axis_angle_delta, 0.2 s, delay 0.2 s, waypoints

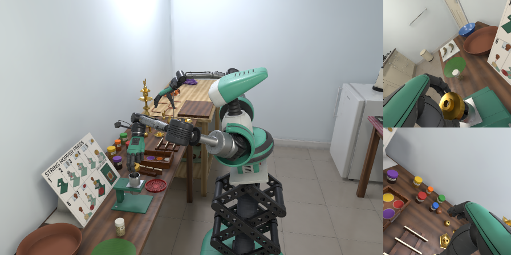R 516 -338 1066, 0 0 -100, 100 0 0, 96, tips 15 -12 123, 21 106 124, 4 106 125, -13 107 122, -28 104 102. L 511 274 996, 0 2 -100, 10 -99 -2, 52, tips 15 -11 124, 24 -79 125, 6 -78 125, -10 -42 56, -22 -42 51. Base. Camera 33 1463 1748, 16 -90 -41, -99 -17 0

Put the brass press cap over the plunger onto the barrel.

right position: 0.0 0.0 0.0
left position: -0.1 -0.1 -1.3; rotation: -0.80 0.59 0.09 0.5; gripper: 3.8; thumb: 0.2 -2.3 -0.4; index: -0.1 1.2 -0.2; middle: 0.0 1.0 -0.2; ring: 0.0 0.0 0.0; little: 0.1 0.1 0.1
base: 0.0 0.0 0.0
